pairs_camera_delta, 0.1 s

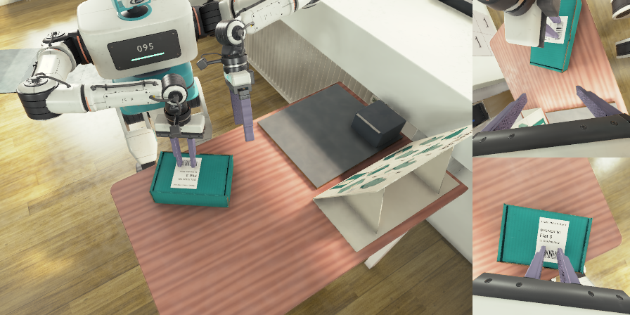R -151 14 977, 1 70 71, -100 -5 6, 30. L 21 -85 926, 14 88 45, -20 -42 89, 128. Base. Camera 1608, -3 -60 -80

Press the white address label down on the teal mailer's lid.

R: position x=-17 y=-21 z=-24 grip=+40 | L: position x=+0 y=+0 z=+0 | base forward=+0 left=+0 turn_left=+0.0
